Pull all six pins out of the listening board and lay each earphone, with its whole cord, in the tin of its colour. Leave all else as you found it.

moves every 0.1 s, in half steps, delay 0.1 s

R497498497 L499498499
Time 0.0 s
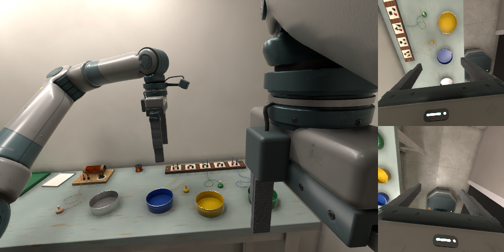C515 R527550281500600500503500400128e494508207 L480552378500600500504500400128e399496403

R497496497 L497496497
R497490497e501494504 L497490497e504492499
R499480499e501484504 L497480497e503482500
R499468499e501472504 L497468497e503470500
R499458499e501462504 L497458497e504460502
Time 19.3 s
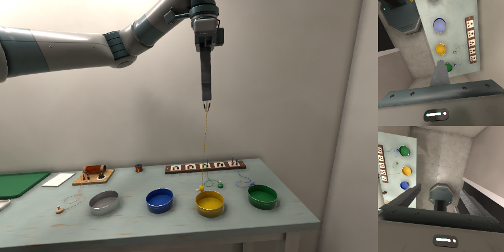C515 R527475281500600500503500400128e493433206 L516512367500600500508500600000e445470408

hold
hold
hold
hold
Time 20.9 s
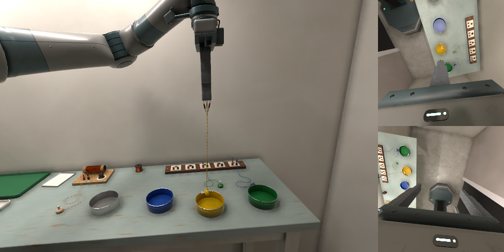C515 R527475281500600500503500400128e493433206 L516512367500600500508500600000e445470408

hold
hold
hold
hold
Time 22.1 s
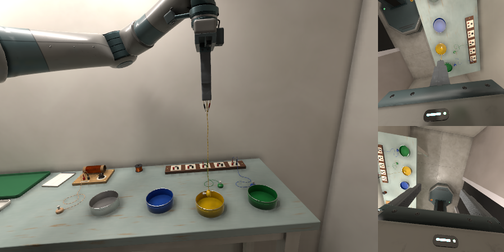C515 R527475281500600500503500400128e493433206 L516512367500600500508500600000e445470408

L508512509500408500500
L511524515500368500500e504508499
L512534516500352500500e499506501
L509546513500348500500
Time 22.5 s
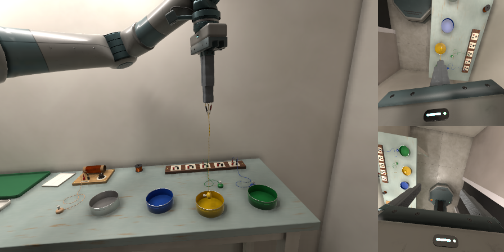C515 R527475281500600500503500400128e493433206 L517515369500600500453500588000e445471408

L504554510500346500500
L485562513500346500500
L466566517500346500500
L451564514500348500500e452520524
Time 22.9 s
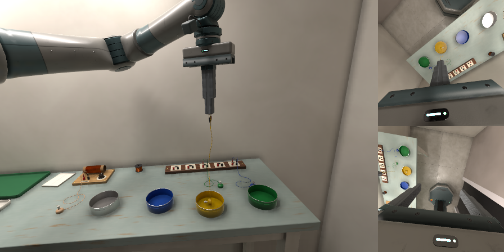C515 R527475281500600500503500400128e493433206 L517525371500600500403500524000e442475410

L443560508501350501500
L439552498500352500500
L441546491500354500500
L446538481500356500500
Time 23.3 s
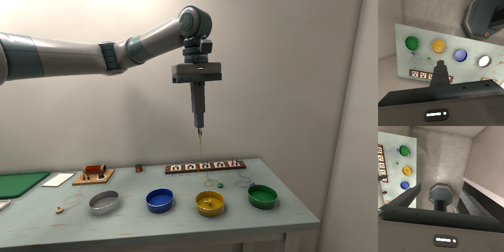C515 R527475281500600500503500400128e493433206 L508534372500600500416500446000e434477413

L453532475499358501500
L461528468499358501500e491508502
L471528464499358501500e501504499
L482530459499358501500e512502495
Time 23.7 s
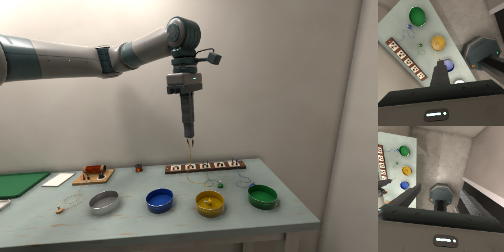C515 R527475281500600500503500400128e493433206 L501539368500600500477500403000e431479415

L497532457500358500500
L510538457500356500500
L524542457500354500500
L536544460500352500500
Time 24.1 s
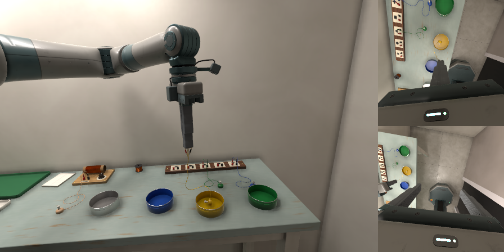C515 R527475281500600500503500400128e493433206 L502545362500600500552500415000e435480413

L552546465500350500500e560518474
L564544470499348499500e567512467
L576538477500346500500
L584532486499350499500
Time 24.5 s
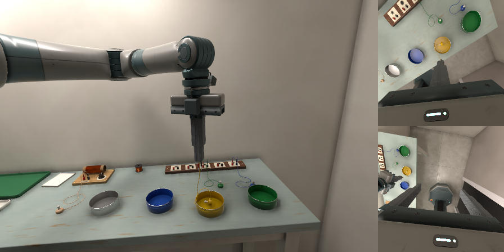C515 R527475281500600500503500400128e493433206 L512553357499600500598501480000e444483409

L585528502500362500500
L580526517500386497500
L569526538501424499500
L555524555
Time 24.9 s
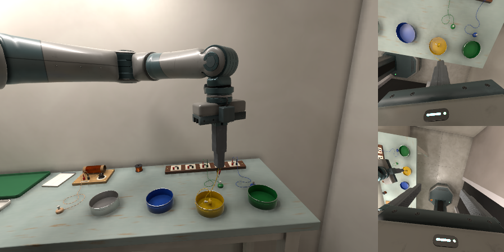C515 R527475281500600500503500400128e493433206 L525558359499600500589501545000e453485404

L536524573
L514526584e482508510
L487528587e462502523
L464528580
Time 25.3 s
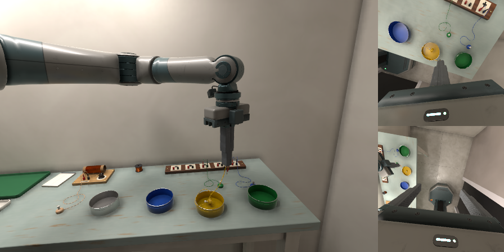C515 R527475281500600500503500400128e493433206 L529562371499600500586501551000e451487405

L443528565
L428530548
L419532532
L417536515
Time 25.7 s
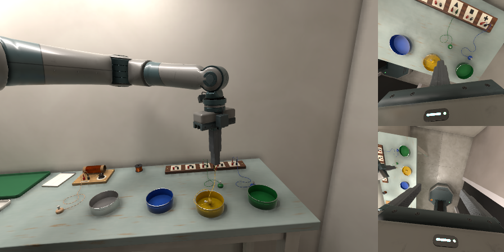C515 R527475281500600500503500400128e493433206 L519567381500600500586500551000e440487411

L422540500
L436544485
L458550471
L484552464
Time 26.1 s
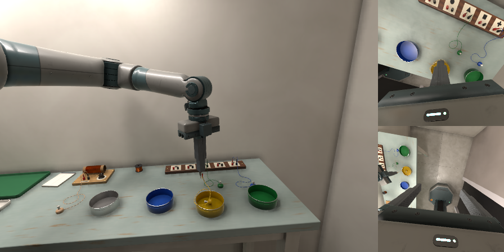C515 R527475281500600500503500400128e493433206 L509574380500600500586500551000e433489414

L513548464
L534542467
L547536471
L547532474
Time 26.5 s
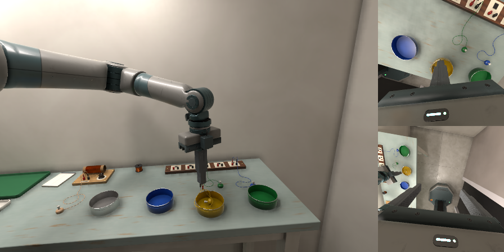C515 R527475281500600500503500400128e493433206 L512582375499600500586501551000e439493411

L537528472e547514474
L523528466e541512477
L509526459
L495524456
